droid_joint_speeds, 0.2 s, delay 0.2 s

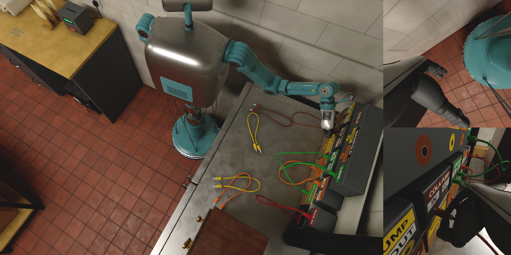R joints 16 37 90 95 -52 -91 81, -69 -785 1214, -4 -56 -83, -100 7 -1, 6, tips 17 33 106, 18 62 109, 7 45 63. L joints 6 6 -33 24 18 -38 25, 93 230 657, -75 -4 -66, -65 -16 75, 96, tips 15 12 123, 21 -106 124, 4 -106 125. Torso joints 526. Base. Camera -701 -373 2282, 33 20 -92, 41 -91 -5

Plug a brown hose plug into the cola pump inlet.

[0.00, 0.00, 0.00, 0.00, 0.00, 0.00, 0.00, 0.90, 0.000, 0.008, 0.000, 0.000, 0.000, 0.000, 0.000, -0.005, 0.020, 0.00, 0.00, 0.00, 0.00, 0.00, 0.00, 0.01, 0.00, 0.000, 0.000, 0.000, 0.000, 0.000, 0.000, 0.000, 0.000, 0.000, 0.000, 0.000, 0.000, 0.00]
